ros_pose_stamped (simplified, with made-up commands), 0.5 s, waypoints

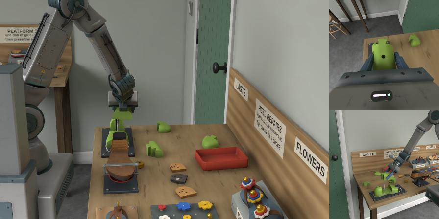R 451 -279 138, 73 5 -68, 6 -100 0, 58. Base. Camera -1253 -422 709, 95 -1 -32, -1 -100 2
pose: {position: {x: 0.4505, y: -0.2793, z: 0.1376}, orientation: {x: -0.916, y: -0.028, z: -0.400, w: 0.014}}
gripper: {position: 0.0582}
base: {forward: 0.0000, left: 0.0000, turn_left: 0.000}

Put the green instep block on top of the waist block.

pose: {position: {x: 0.4774, y: -0.2512, z: 0.1168}, orientation: {x: -0.914, y: -0.069, z: -0.398, w: 0.037}}
gripper: {position: 0.0448}
base: {forward: 0.0001, left: 0.0000, turn_left: 0.000}
